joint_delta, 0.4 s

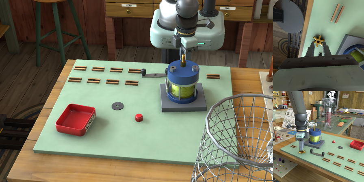R joints 25 19 38 127 -18 39 -89, 424 58 57, 0 0 -100, 91 42 0, 28. Torso joints 436. Base. Camera 1685 81 855, -79 -13 -59, -14 99 -3

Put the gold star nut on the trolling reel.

R510511514502481495436500
